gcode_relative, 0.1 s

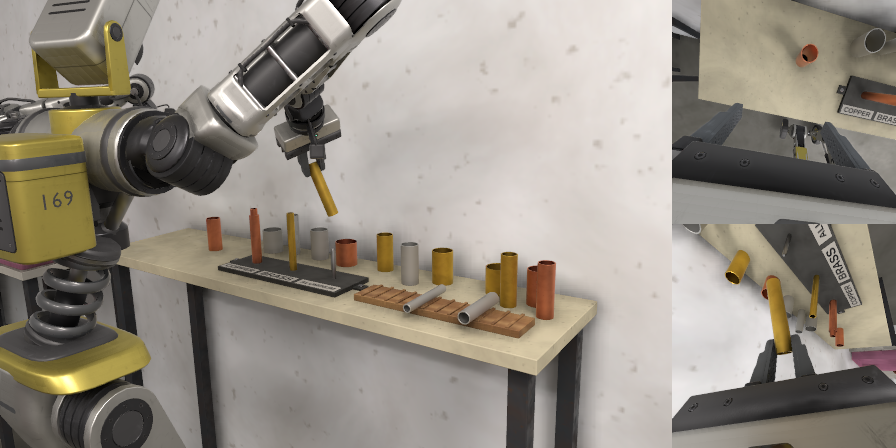R 431 -118 237, 55 38 -74, -79 52 -32, 21. L 389 304 192, 18 0 -98, -2 -100 0, 110. Base. Camera -481 -879 393, 77 60 -22, 61 -79 -4

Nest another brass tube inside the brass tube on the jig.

T1 G91 G1 X2.5 Y12.8 Z4.3 A2.9 B1.0 C-3.2 S0.0
